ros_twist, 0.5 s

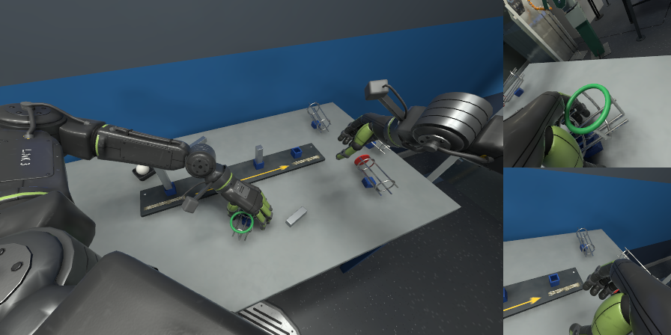R 519 -28 1051, 0 43 -90, 100 1 1, 50, tips 15 14 124, 21 80 126, 4 79 125, -12 80 121, -28 82 109. L 321 144 871, -3 -6 -100, -12 99 -6, 73, tips 15 -3 125, 22 -91 126, 4 -90 126, -13 -86 122, -28 -100 105. Base. Camera 94 33 1386, 60 27 -75, 40 -91 0

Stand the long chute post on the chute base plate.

right_twist: {linear: {x: 0.000, y: 0.000, z: 0.000}, angular: {x: 0.00, y: 0.00, z: 0.00}}
right_gripper: {position: 0.050}
right_thumb: {thumb_x: 0.000, thumb_y: 0.000, thumb_z: 0.000}
right_index: {index_x: 0.000, index_y: 0.000, index_z: 0.000}
right_middle: {middle_x: 0.000, middle_y: 0.000, middle_z: 0.000}
right_ring: {ring_x: 0.000, ring_y: 0.000, ring_z: 0.000}
right_little: {little_x: 0.000, little_y: 0.000, little_z: 0.000}
left_twist: {linear: {x: 0.000, y: 0.001, z: 0.006}, angular: {x: 0.00, y: 0.00, z: 0.00}}
left_gripper: {position: 0.075}
left_thumb: {thumb_x: 0.000, thumb_y: 0.000, thumb_z: 0.000}
left_index: {index_x: -0.002, index_y: 0.001, index_z: 0.000}
left_middle: {middle_x: 0.000, middle_y: 0.000, middle_z: 0.000}
left_ring: {ring_x: 0.000, ring_y: -0.005, ring_z: -0.001}
left_little: {little_x: 0.001, little_y: 0.015, little_z: 0.007}
cmd_vel: {linear: {x: 0.000, y: 0.000}, angular: {z: 0.000}}
